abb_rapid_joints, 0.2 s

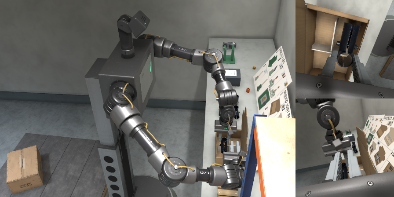R joints 59 37 -72 64 -38 65 36, 588 -155 250, -8 100 0, 100 8 0, 14. L joints 86 -6 -110 68 -70 4 80, 539 -7 123, 0 0 -100, -100 -8 0, 32. Torso joints 894. Base. Camera 529 -1276 1394, -24 75 -62, 97 24 -7
T_ROB_R: MoveAbsJ [59.4,37.4,-72.3,63.6,-38.1,64.6,36.2], vmax, fine, tool0;
T_ROB_R: g_MoveTo 14.2;
T_ROB_L: MoveAbsJ [86.4,-5.7,-110.3,68.4,-70.0,3.8,79.7], vmax, fine, tool0;
T_ROB_L: g_MoveTo 31.8;
Set_torso [894.1];
Set_base [0.0,0.0,0.0];

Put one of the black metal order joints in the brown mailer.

T_ROB_R: MoveAbsJ [59.4,37.4,-72.2,63.7,-38.1,64.6,36.2], vmax, fine, tool0;
T_ROB_L: MoveAbsJ [85.8,-5.7,-110.7,67.8,-69.4,3.5,79.3], vmax, fine, tool0;
T_ROB_L: g_MoveTo 0.0;
